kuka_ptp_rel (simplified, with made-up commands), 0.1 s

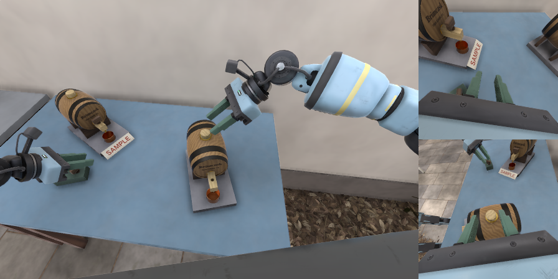R joints 99 40 -79 93 -67 59 -50, 525 -65 231, -3 73 -68, 100 5 1, 46. L joints 86 73 -89 103 -84 23 -23, 534 333 109, 54 -49 -68, -66 -75 1, 29. Torso joints 445. Base. Camera 168 -9 594, 63 -8 -77, -12 -99 0

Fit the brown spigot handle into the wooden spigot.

L: PTP_REL {A1 -0.97, A2 0.87, A3 0.11, A4 -1.27, A5 0.39, A6 -1.00, A7 0.09}
